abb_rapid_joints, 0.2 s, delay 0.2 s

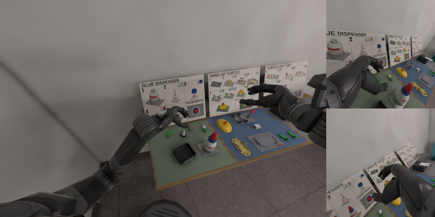R joints 147 69 -140 134 -153 45 -32, 497 -218 338, 57 63 -52, 80 -56 20, 52, tips 15 13 125, 24 80 126, 7 80 125, -10 40 66, -21 39 60. L joints 27 12 -29 129 17 -75 69, 460 -10 195, 22 -75 -63, -97 -18 -14, 42, tips 15 -18 124, 24 -75 125, 6 -75 125, -10 -40 66, -21 -39 60. Torso joints 266. Base. Camera 106 16 582, 72 17 -67, 22 -98 -2
T_ROB_R: MoveAbsJ [147.0,69.2,-140.2,134.3,-153.3,45.2,-32.2], vmax, fine, tool0;
T_ROB_R: g_MoveTo 51.9;
T_ROB_R: Set_thumb [15.2,13.2,124.5];
T_ROB_R: Set_index [23.8,79.9,125.6];
T_ROB_R: Set_middle [6.5,80.3,125.4];
T_ROB_R: Set_ring [-9.9,40.1,66.4];
T_ROB_R: Set_little [-21.3,39.3,59.9];
T_ROB_L: MoveAbsJ [26.7,12.4,-29.2,128.5,17.1,-75.0,69.5], vmax, fine, tool0;
T_ROB_L: g_MoveTo 41.9;
T_ROB_L: Set_thumb [15.1,-18.2,124.3];
T_ROB_L: Set_index [23.6,-75.4,125.4];
T_ROB_L: Set_middle [6.0,-74.8,125.3];
T_ROB_L: Set_ring [-9.6,-40.4,66.2];
T_ROB_L: Set_little [-21.4,-39.2,59.8];
Set_torso [266.2];
Set_base [0.0,0.0,0.0];

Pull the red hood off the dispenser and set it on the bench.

T_ROB_R: MoveAbsJ [143.0,76.8,-139.8,126.1,-126.8,31.8,-74.6], vmax, fine, tool0;
T_ROB_R: g_MoveTo 51.6;
T_ROB_R: Set_thumb [15.3,13.1,124.5];
T_ROB_R: Set_index [23.7,80.1,125.6];
T_ROB_R: Set_middle [6.6,80.3,125.4];
T_ROB_R: Set_ring [-9.8,40.3,65.9];
T_ROB_R: Set_little [-21.1,39.3,60.1];
T_ROB_L: MoveAbsJ [42.9,7.8,-52.2,116.6,11.8,-85.8,85.4], vmax, fine, tool0;
T_ROB_L: g_MoveTo 42.2;
T_ROB_L: Set_thumb [15.2,-17.8,124.3];
T_ROB_L: Set_index [23.7,-75.0,125.5];
T_ROB_L: Set_middle [6.0,-75.0,125.3];
T_ROB_L: Set_ring [-10.2,-40.4,66.1];
T_ROB_L: Set_little [-21.3,-39.3,59.8];
Set_base [0.0,0.1,0.0];
